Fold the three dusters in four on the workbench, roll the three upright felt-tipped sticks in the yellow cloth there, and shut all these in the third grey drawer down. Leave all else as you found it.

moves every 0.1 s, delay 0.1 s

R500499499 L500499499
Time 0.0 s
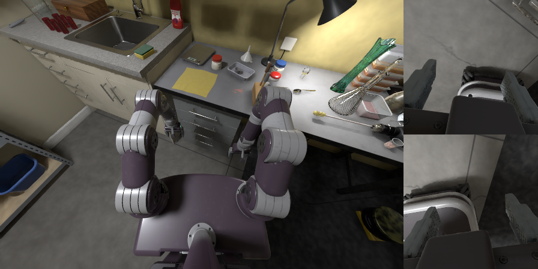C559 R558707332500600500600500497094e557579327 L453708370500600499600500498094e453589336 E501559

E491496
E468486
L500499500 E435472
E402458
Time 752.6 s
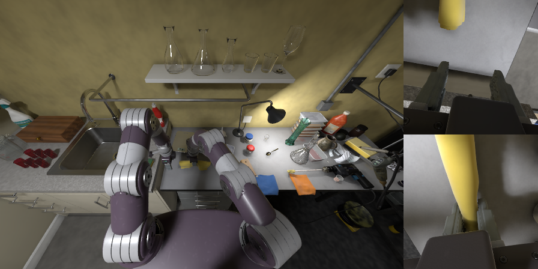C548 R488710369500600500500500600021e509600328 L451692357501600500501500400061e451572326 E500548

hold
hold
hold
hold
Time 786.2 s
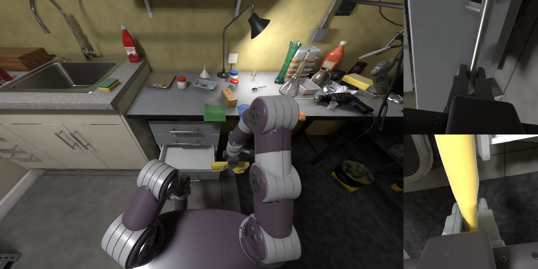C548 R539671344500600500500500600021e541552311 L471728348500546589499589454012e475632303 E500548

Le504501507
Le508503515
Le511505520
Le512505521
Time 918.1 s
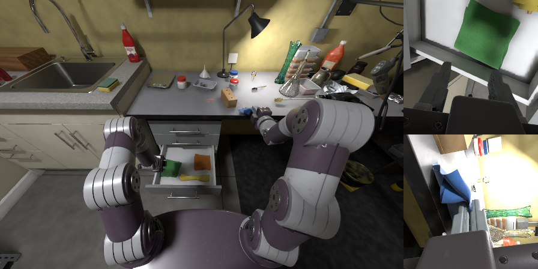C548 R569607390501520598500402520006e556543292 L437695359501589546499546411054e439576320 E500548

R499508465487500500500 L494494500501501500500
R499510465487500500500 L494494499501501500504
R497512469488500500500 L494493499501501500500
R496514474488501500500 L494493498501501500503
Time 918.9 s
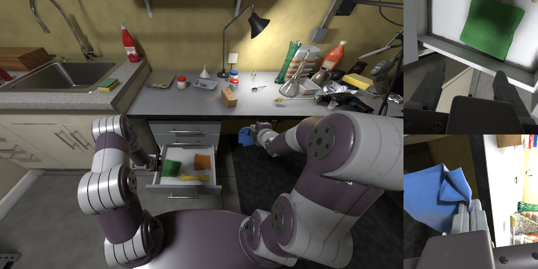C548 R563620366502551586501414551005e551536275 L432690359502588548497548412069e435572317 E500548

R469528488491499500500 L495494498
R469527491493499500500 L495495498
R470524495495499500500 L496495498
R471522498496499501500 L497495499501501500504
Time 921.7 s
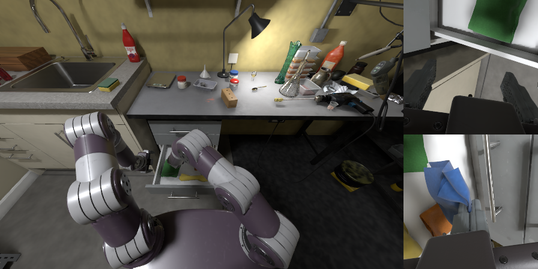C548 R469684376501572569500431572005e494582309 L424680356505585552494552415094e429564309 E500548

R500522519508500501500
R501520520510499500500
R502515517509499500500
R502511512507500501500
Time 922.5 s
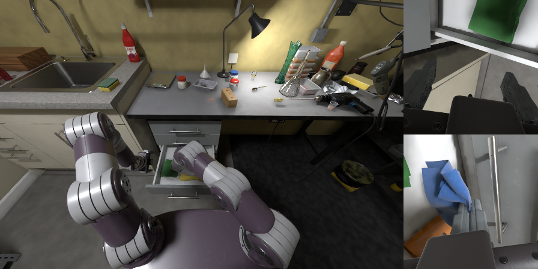C548 R469696386501561580501420561005e492601314 L424680356505585552494552415094e429564309 E500548

hold
hold
R502499500
R503499500 L501499499
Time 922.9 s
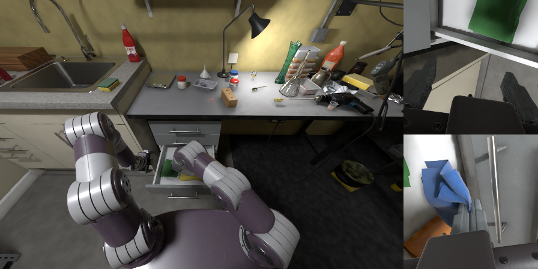C548 R469696386501560580501420560005e492601314 L424680356505585552494552415094e429564309 E500548

hold
hold
hold
hold
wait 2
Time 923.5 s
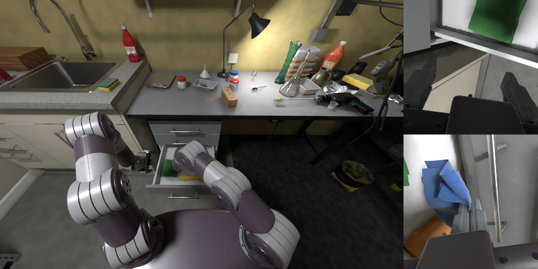C548 R470696386501560580501420560005e492601314 L424680356505585552494552415094e429564309 E500548

hold
hold
hold
hold
hold
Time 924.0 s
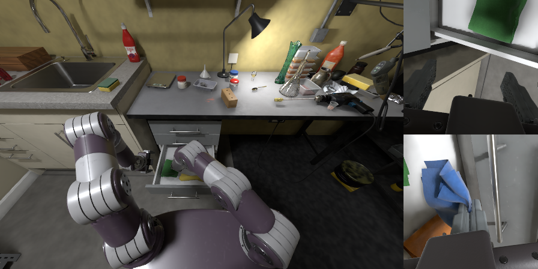C548 R469696386501561580501420561005e492601314 L424680356505585552494552415094e429564309 E500548

hold
hold
hold
hold
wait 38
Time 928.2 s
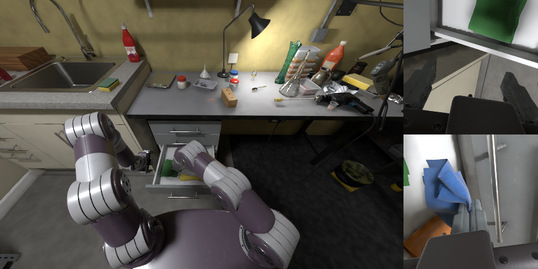C548 R469696386501561580501420561005e492601314 L424680356505585552494552415094e429564309 E500548

hold
hold
hold
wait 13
R500501502502500500500
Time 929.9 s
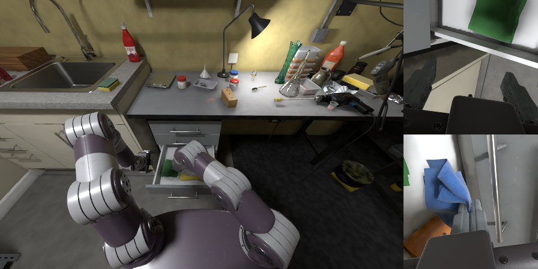C548 R470696386501561580501420561005e492601314 L424680356505585552494552415094e429564309 E500548

R500504505503500500500
R501508507505500500500
R501510510507500500500
R501511512509500500500
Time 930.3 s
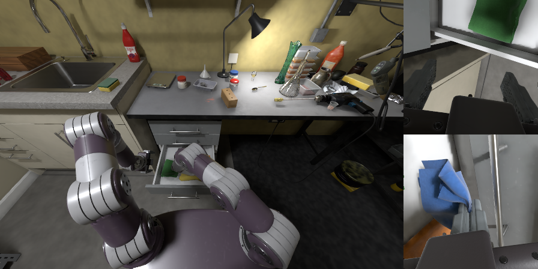C548 R470699389502556583500417556005e492605315 L424680356505585552494552415094e429564309 E500548

R501512514510499501500
R501513515510499501500
R501513513508500500500
R500515505503500500500
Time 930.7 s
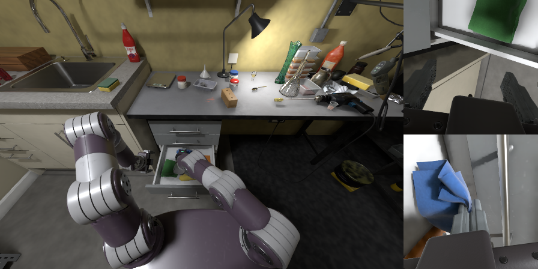C548 R470705396501544590500410544005e493619316 L424680356505585552494552415094e429564309 E500548

R500518496498499500500
R501517490494499500500
R501513487491500501500
R500510484489500501500
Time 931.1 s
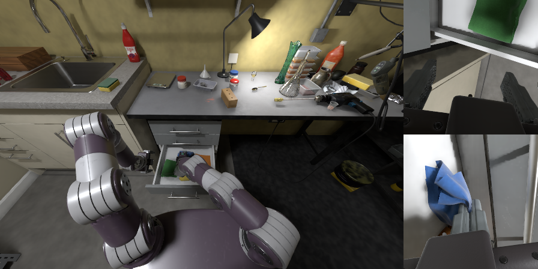C548 R470712394501548588500412548005e493626315 L424680356505585552494552415094e429564309 E500548

R501509483489500500500
R501508483489500500500
R501508483489500500500
R500507483489500500500
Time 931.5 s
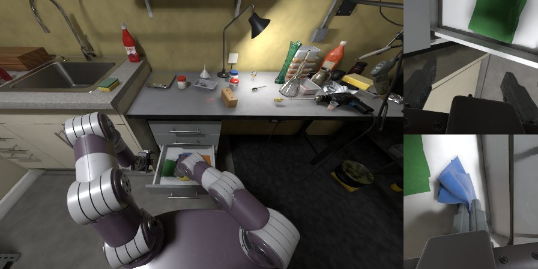C548 R469716387501562579501421562005e492621315 L424680356505585552494552415094e429564309 E500548

R500507484489500500500
R501506485490500500500
R501505486492500500500
R501504489494500500500
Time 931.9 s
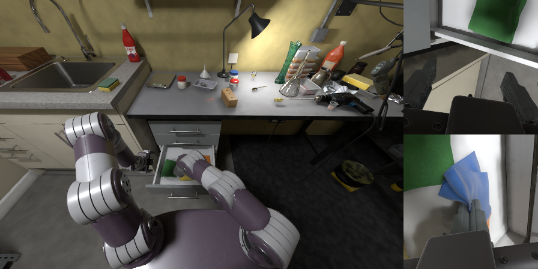C548 R470720380501573569501431573005e492617315 L424680356505585552494552415094e429564309 E500548

R500502493495500500500
R500501496
hold
R501499499
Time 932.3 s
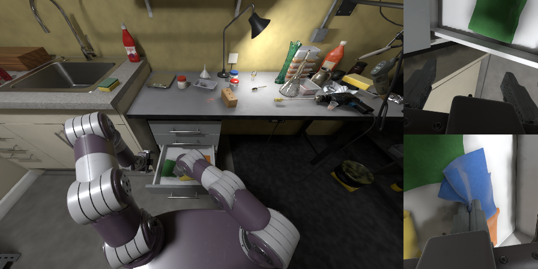C548 R469721377501577564500436577005e491616315 L424680356505585552494552415094e429564309 E500548

hold
hold
hold
hold
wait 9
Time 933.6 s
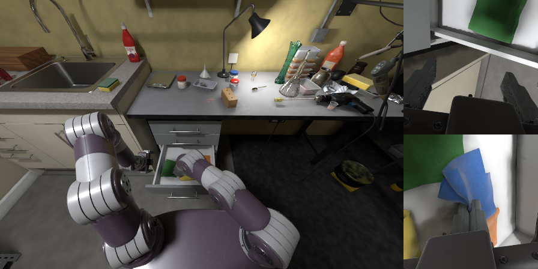C548 R469721377501577564500436577005e491616315 L424680356505585552494552415094e429564309 E500548

hold
hold
hold
hold
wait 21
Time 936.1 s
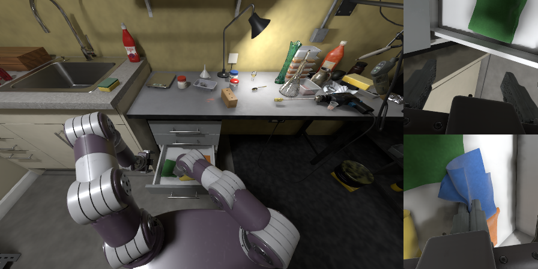C548 R469721377501577564500436577005e491616315 L424680356505585552494552415094e429564309 E500548

hold
hold
hold
hold
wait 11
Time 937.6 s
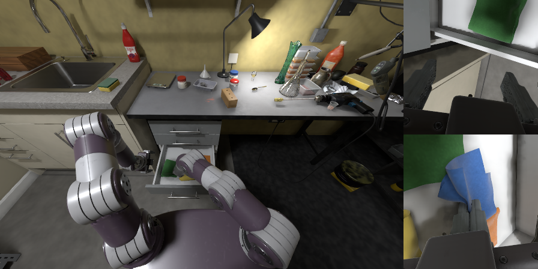C548 R469721377501577564500436577005e491616315 L424680356505585552494552415094e429564309 E500548

hold
hold
hold
hold
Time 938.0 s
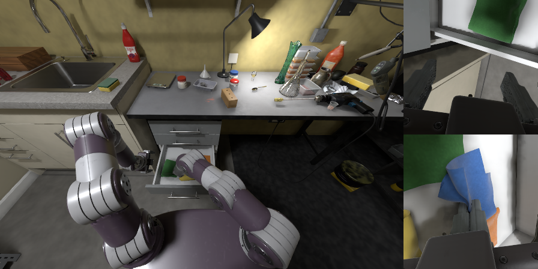C548 R469721377501577564500436577005e491616315 L424680356505585552494552415094e429564309 E500548

hold
hold
hold
hold
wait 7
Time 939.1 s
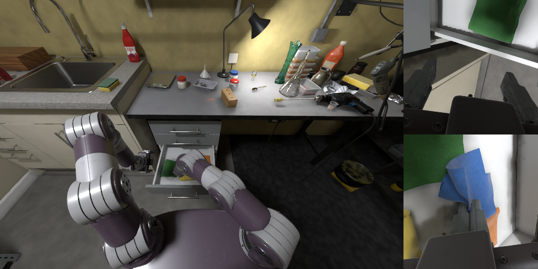C548 R469721377501577564500436577005e491616315 L424680356505585552494552415094e429564309 E500548

R500499496498501500500
R499500492497501500500
R498500488496500500500
R497501486495500500500
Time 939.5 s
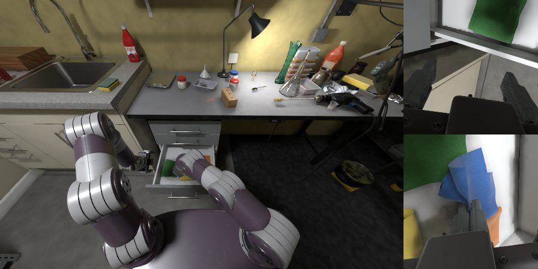C548 R469721376501578562501437578005e491615315 L424680356505585552494552415094e429564309 E500548

R498502486494500500500
R499503488495500500500
R500504491496500500500
R501507494496500500500
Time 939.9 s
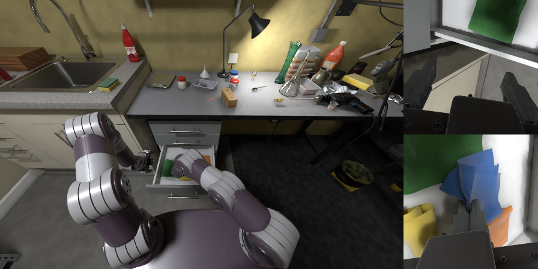C548 R468722370501583556501444583005e490613314 L424680356505585552494552415094e429564309 E500548

R502510498497500501500
R503511500
R505510502
R506508503500500500500
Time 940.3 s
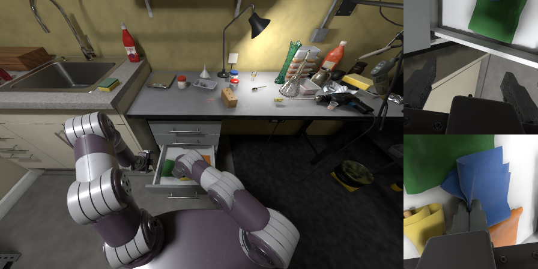C548 R468727369501585553501447585005e490616314 L424680356505585552494552415094e429564309 E500548

R505505503
R504503502
hold
R501499500
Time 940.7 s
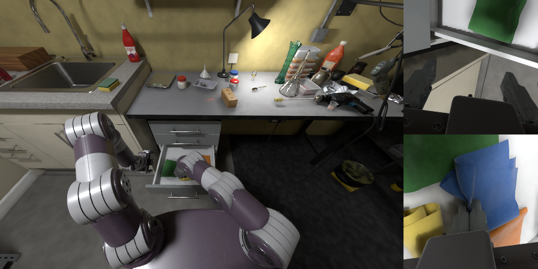C548 R470730370501585553501447585005e492619316 L424680356505585552494552415094e429564309 E500548

hold
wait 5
R501498500500500500514
R501497501500500500525
R500496500
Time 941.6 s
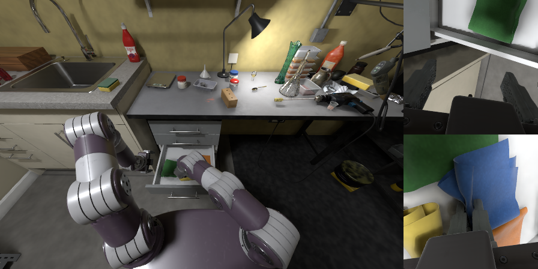C548 R471730370501585553501447585020e492619316 L424680356505585552494552415094e429564309 E500548

R500497499500500500508
R500495498499500500500
R501494496498500500504
R501489493496500500500
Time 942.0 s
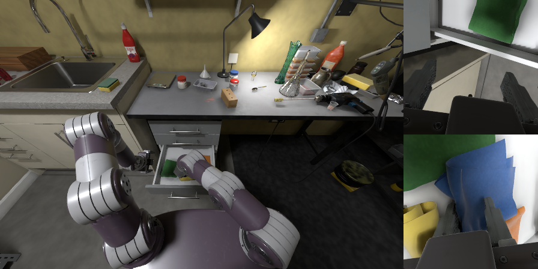C548 R470728370501585552501448585038e492618316 L424680356505585552494552415094e429564309 E500548

R501486490494500500500
R501481489495500500500
R501476491497500500508
R505469493
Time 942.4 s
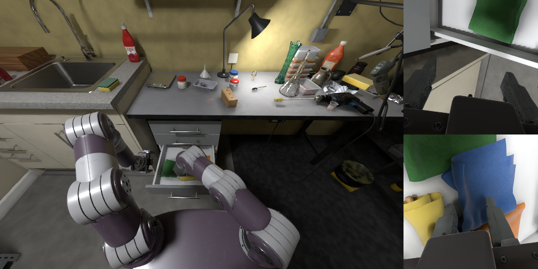C548 R471723367501589546501454589042e491610316 L424680356505585552494552415094e429564309 E500548

R509462495500500500504
R518459496
R527460497501500500503
R535465497503500500500
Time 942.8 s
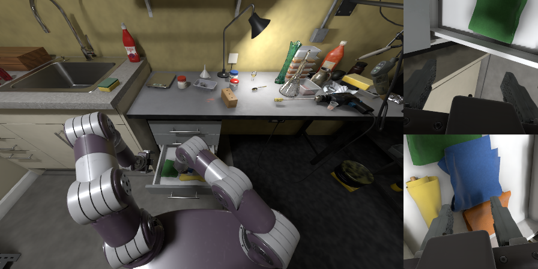C548 R474707365500589546501454589054e494593315 L424680356505585552494552415094e429564309 E500548

R540470497504501499500
R544473497504501499500
R545476497
R540481498502500500500
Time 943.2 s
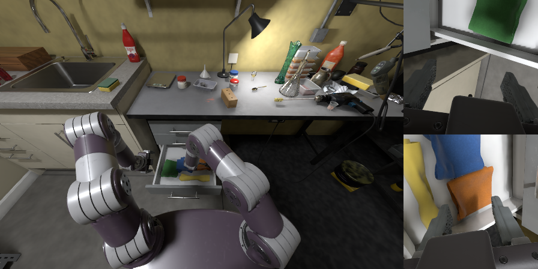C548 R490694363500586550501450586057e504579314 L424680356505585552494552415094e428564309 E500548

R531487498502500500500
R518493499
R507498500501501499500
hold
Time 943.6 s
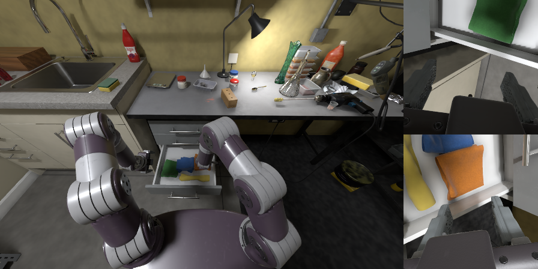C548 R503688363500585552501448585057e513572314 L424680356505585552494552415094e428564309 E500548

R500499499
hold
R501499499 L501499499500500501496
R504499499 L501501494
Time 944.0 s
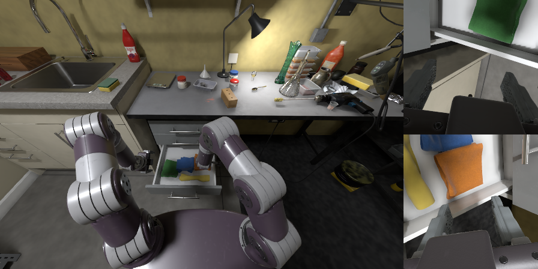C548 R503688363501585553501447585057e513572314 L424680356505585552494552415094e428564309 E500548

R508497499 L501503487499499500490
R513495498 L502506480499498500500
R517494497500500500503 L503508476499497500488
R521494496 L503511472499497500500
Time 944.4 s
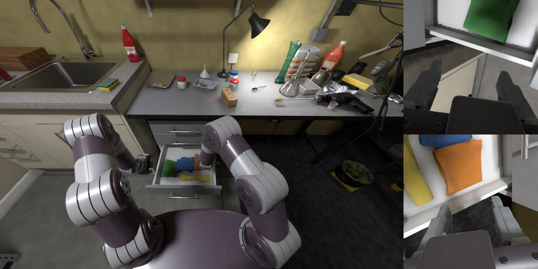C548 R507687362501585553501447585057e515571314 L424682351503586551495551414079e428564308 E500548

R524493496 L503514469500497500486e492511500
R526493495 L504516469500497500500e489514502
R527492495500500500504 L504517470500498500485
R529491493 L504518468500498500500
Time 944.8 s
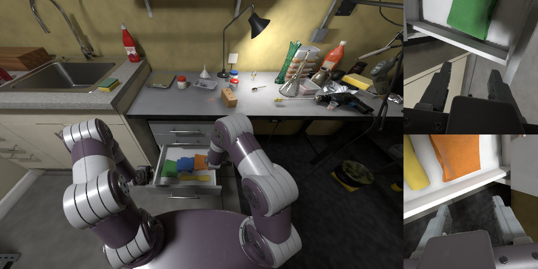C548 R516684361501585553501447585060e522568313 L425688338502586551499551414053e424569308 E500548

R531490493 L505518467501498501485
R532490492 L505519469503500501500
R533489492500500500504 L505521472504500500489
R534489491 L505523480504500500500
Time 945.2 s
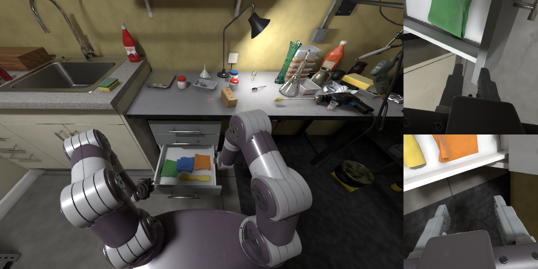C548 R529680357500585553501447585064e532563312 L427696325500585553500553415023e417580306 E500548

R533489491 L505523489504501500495
R533490491500501499500 L504524496504501500500
R532491491500501499503 L504525499504500500495
R530491491 L504525501504500500500
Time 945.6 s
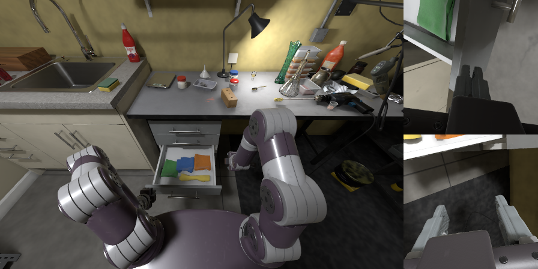C548 R544675354500585553501447585068e544558308 L429707319501581558499558419005e410596304 E500548

R527492492 L503522501504500500500
R521494494 L501517501503499501500
R515496495 L501512501502499501500
R508497497 L501506500501500500500
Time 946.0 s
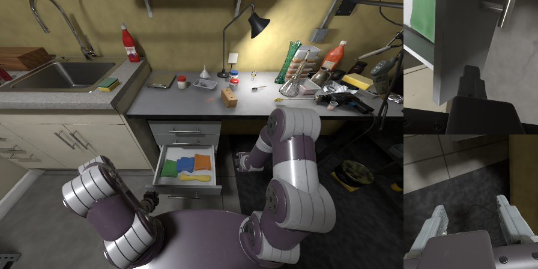C548 R555672350500585553501447585071e552555305 L430717320501578563499563422000e409610304 E500548

hold
hold
L500499500
hold
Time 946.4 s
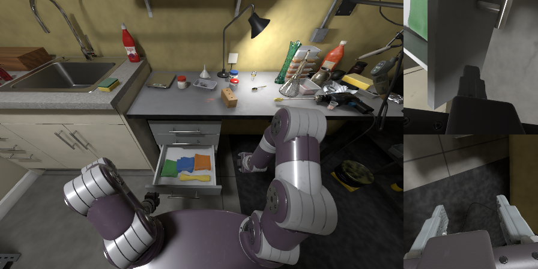C548 R557672349501585553501447585071e554555304 L430719320501578563499563422000e409612304 E500548

hold
R500500500 L499500500
hold
hold
L500499500
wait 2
L500499503
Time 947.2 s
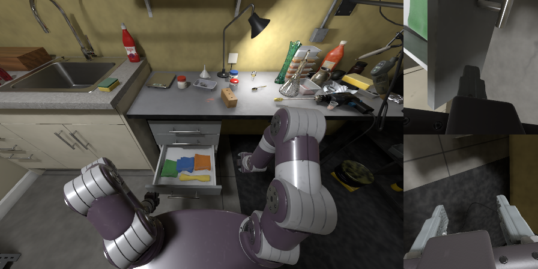C548 R557672350501585553501447585071e554555304 L430719321501578563499563422000e409612304 E500548

L500499507500499501500
L500500508
L501499508
L501499507
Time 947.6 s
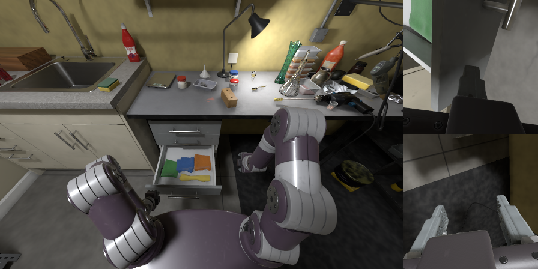C548 R557672350501585553501447585071e553555304 L429719323500578563499563422000e412611307 E500548

L500499506
L500499506
L500499507
L500499509
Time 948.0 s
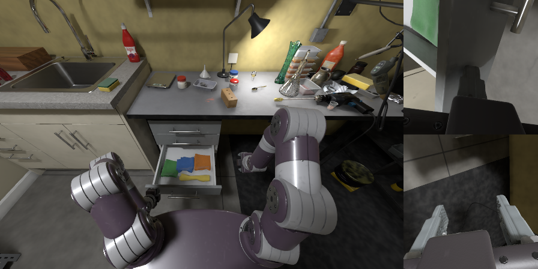C548 R557672350501585553501447585071e554555304 L430719326500578563500563422000e414610309 E500548

L500499510
L500499512501500500500
L500499514502501500500
L500499517503501500500
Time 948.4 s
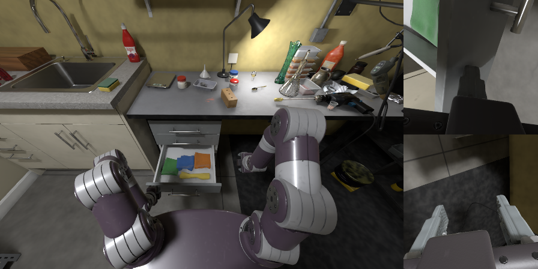C548 R557672350501585553501447585071e553555304 L430719330500578563500563422000e417610312 E500548

L500499519504500500500
L500499522504500500500
L500498524504500500500
L499498525505500500500
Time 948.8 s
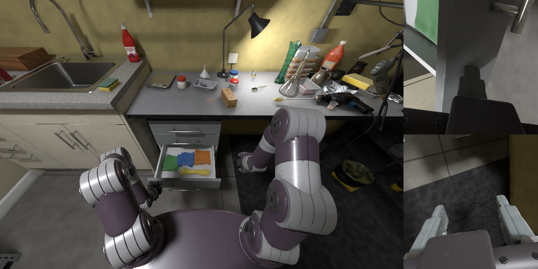C548 R557672350501585553501447585071e553555304 L430720338500575566499566425000e420610315 E500548

L499498527505500500500
L500498528505500500500
L500498529505500500500
L500498528505500500500
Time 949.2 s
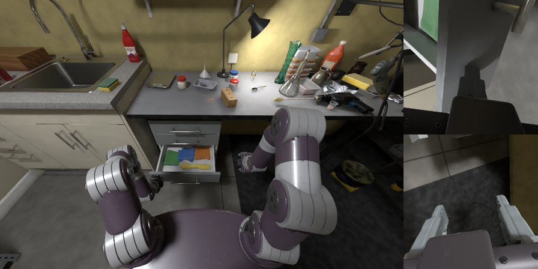C548 R557672350501585553501447585071e553555304 L430719350500570571499571430000e424611319 E500548

L499498528505500500500
L499498528506500500500
L500498528506499500500
L500498528505500500500
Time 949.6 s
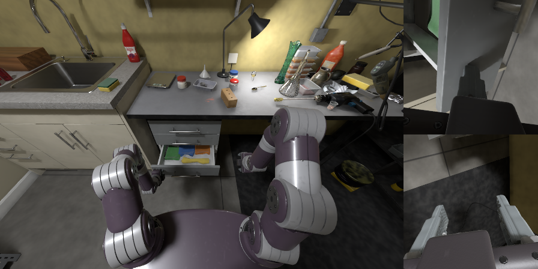C548 R557672350501585553501447585071e553555304 L430719362501565576499576435000e428613322 E500548

L500498528505500500500
L500499528505500500500
L500499526505500500500
L500499525504500499500
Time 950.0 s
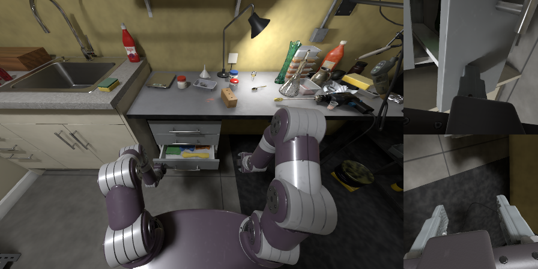C548 R557672349501585553501447585071e553555304 L430719375500559581499581441000e431616324 E500548

L500499524504500500500
L500498523504500500500
L500498522504500500500
L500498521504500500500
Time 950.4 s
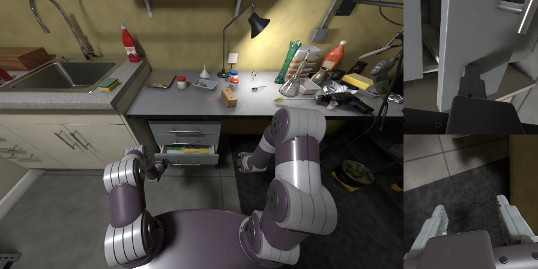C548 R557672349501585553501447585071e553555304 L430719386501554584499584446000e432620326 E500548

L500498519504500500500
L500498517503500500500
L500499516503500500500
L500499514
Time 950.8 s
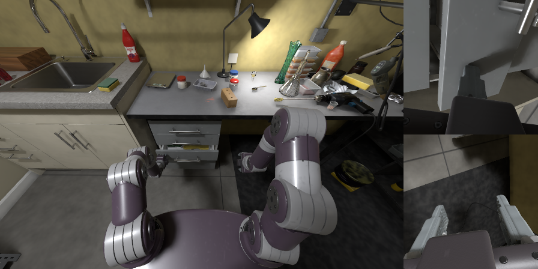C548 R557672349501585553501447585071e553555304 L430719395501550587499587450000e434624327 E500548

L500499512502500500500
L500499510
L500499509
L500499508
